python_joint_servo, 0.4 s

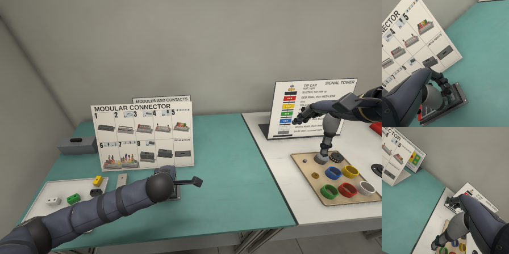R joints 19 123 -17 132 93 -43 42, 408 -364 337, 0 0 -100, 100 0 0, 96, tips 15 -12 123, 21 106 124, 4 106 125, -13 107 122, -28 104 102. L joints 39 25 -72 117 10 -92 74, 445 33 59, 0 -1 -100, -100 1 0, 19, tips 15 -30 124, 24 -64 126, 7 -64 126, -10 -40 66, -21 -39 59. Torso joints 737. Base. Head -6 43. Camera 133 -8 654, 73 -7 -68, -10 -99 0
right.servo_j([0.338, 2.151, -0.290, 2.312, 1.621, -0.745, 0.725])
right.gripper.move(0.096)
right.move_thumb(0.015, -0.012, 0.123)
right.move_index(0.021, 0.106, 0.124)
right.move_middle(0.004, 0.106, 0.125)
right.move_ring(-0.013, 0.107, 0.122)
right.move_little(-0.028, 0.104, 0.102)
left.servo_j([0.683, 0.443, -1.256, 2.034, 0.175, -1.607, 1.292])
left.gripper.move(0.019)
left.move_thumb(0.015, -0.030, 0.124)
left.move_index(0.024, -0.064, 0.126)
left.move_middle(0.007, -0.064, 0.126)
left.move_ring(-0.010, -0.040, 0.066)
left.move_little(-0.021, -0.039, 0.059)
torso.move(0.737)
base.move(0.000, 0.000, 0.000)
head.move(-0.102, 0.748)

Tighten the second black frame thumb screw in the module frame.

right.servo_j([0.337, 2.150, -0.292, 2.312, 1.618, -0.743, 0.727])
left.servo_j([0.637, 0.286, -1.218, 1.942, 0.049, -1.899, 1.548])
left.move_index(0.024, -0.063, 0.125)
left.move_middle(0.007, -0.063, 0.126)
left.move_little(-0.021, -0.040, 0.059)
